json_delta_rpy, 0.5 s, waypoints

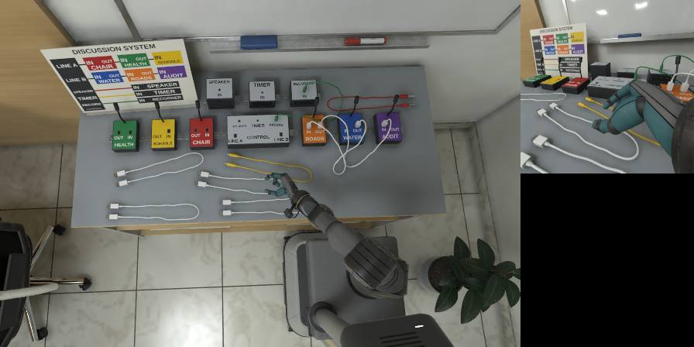R 355 312 89, 10 77 -63, 99 -3 11, 15, tips 13 20 105, 13 59 106, 5 37 62. Base. Camera 113 365 1280, 23 -2 -97, -4 -100 2

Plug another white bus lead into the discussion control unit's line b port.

{"arm": {"position": {"x": -41.1, "y": 96.2, "z": -47.4}, "rotation": {"roll": -2.1, "pitch": 6.5, "yaw": -0.4}, "grip": 0.18, "thumb": {"thumb_x": -0.1, "thumb_y": -0.6, "thumb_z": -0.6}, "index": {"index_x": -0.2, "index_y": 0.4, "index_z": 0.1}, "middle": {"middle_x": -0.1, "middle_y": 0.1, "middle_z": 0.2}}, "base": {"forward": 0.0, "left": -0.2, "turn_left": 0.0}}
